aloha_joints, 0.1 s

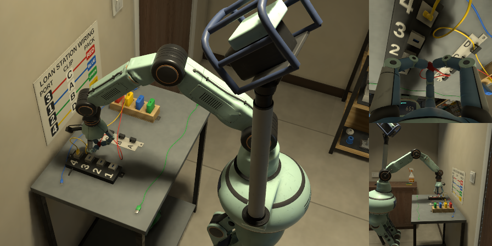R joints -12 43 83 -12 50 110, 552 83 73, -2 -14 -99, -1 -99 14, 14, tips 0 -15 131, 13 6 133, -15 7 132. Torso joints 290. Base. Camera -129 1140 1435, 22 -67 -70, -93 -36 5
[-0.202, 0.750, 1.452, -0.202, 0.877, 1.917, 0.10, 0.000, -0.015, 0.131, 0.013, 0.006, 0.133, -0.015, 0.007, 0.132, 0.290, 0.000, 0.000, 0.000]

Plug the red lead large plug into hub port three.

[-0.200, 0.766, 1.461, -0.209, 0.848, 1.923, 0.00, 0.000, -0.015, 0.131, 0.009, 0.005, 0.131, -0.011, 0.006, 0.131, 0.290, 0.000, 0.000, 0.000]
